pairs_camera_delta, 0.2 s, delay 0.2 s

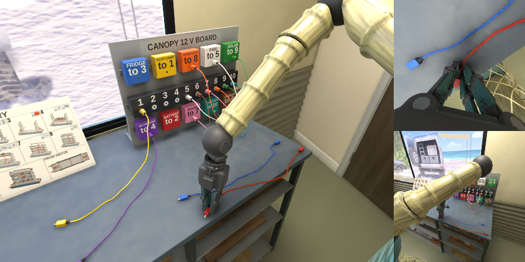R 45 234 674, -5 90 43, 90 22 -37, 14. Camera 1439, -3 -84 -55

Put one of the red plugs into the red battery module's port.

position x=-4 y=-44 z=-23 rotation rx=+0.5 ry=+11.6 rz=+7.8 grip=-14
